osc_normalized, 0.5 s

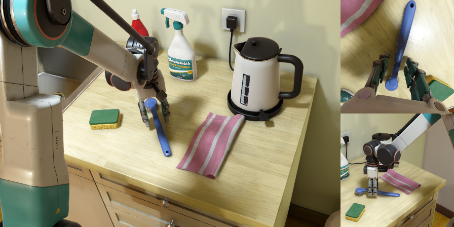R 553 193 950, 0 0 -100, -80 60 0, 50. Camera -9 -417 1722, 53 51 -68, 61 -78 -11

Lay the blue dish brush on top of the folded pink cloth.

[0.000, 0.000, -0.030, 0.000, 0.000, 0.000, 0.84]
